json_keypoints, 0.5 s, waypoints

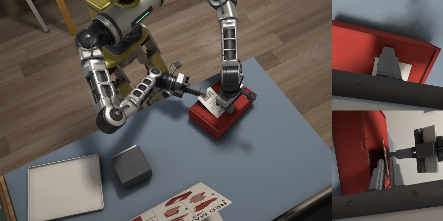R 437 -21 107, 89 41 -20, 18 8 98, 10. L 562 -6 91, 17 -1 -99, -6 -100 0, 0. Base. Camera 792 -608 1235, -33 34 -88, 76 65 -4
{"right": {"points": [329.9, -70.1, 131.1, 434.2, -22.5, 92.6, 439.6, -20.0, 122.2]}, "left": {"points": [541.5, -5.0, 209.7, 561.4, -16.1, 91.5, 562.6, 3.9, 91.5]}, "base": [0.0, 0.0, 0.000]}

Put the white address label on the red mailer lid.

{"right": {"points": [326.3, -174.4, 151.7, 427.1, -128.6, 93.7, 439.7, -123.0, 162.5]}, "left": {"points": [505.8, -3.3, 204.0, 526.1, -14.4, 85.9, 527.3, 5.5, 85.9]}, "base": [0.0, 0.1, 0.000]}
